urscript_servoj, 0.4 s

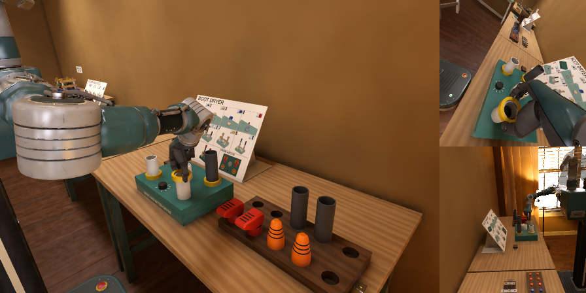R joints 73 95 -84 119 119 -59 -62, 357 -289 141, -1 0 -100, 25 97 0, 51, tips 15 13 124, 24 79 125, 6 80 125, -10 43 56, -22 41 51. Torso joints 612. Base. Camera 1 -892 498, 60 71 -37, 75 -66 -5
servoj([1.2686, 1.6532, -1.4638, 2.0810, 2.0738, -1.0313, -1.0865])
rq_move(118)
set_thumb([0.015, 0.013, 0.124])
set_index([0.024, 0.079, 0.125])
set_middle([0.006, 0.080, 0.125])
set_ring([-0.010, 0.043, 0.056])
set_little([-0.022, 0.041, 0.051])
set_torso([0.612])
set_base([0.000, 0.000, 0.0000])

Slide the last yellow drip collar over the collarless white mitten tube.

servoj([1.2608, 1.6496, -1.4704, 2.0784, 2.0703, -1.0196, -1.0929])
rq_move(157)
set_thumb([0.016, 0.031, 0.121])
set_index([0.023, 0.070, 0.124])
set_middle([0.006, 0.071, 0.123])
set_little([-0.021, 0.041, 0.051])
set_base([0.000, 0.000, 0.0001])
